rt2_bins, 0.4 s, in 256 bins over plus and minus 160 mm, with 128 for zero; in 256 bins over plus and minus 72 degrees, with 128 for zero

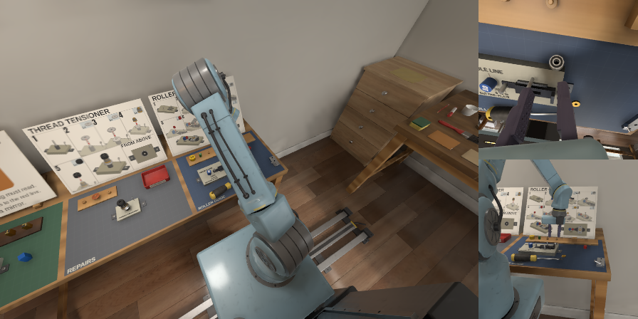R 537 -74 67, -4 9 -99, 33 -94 -10, 32. Camera 7 148 713, 55 -30 -78, -48 -88 0

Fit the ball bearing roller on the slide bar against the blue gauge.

0 135 123 117 118 129 98 143
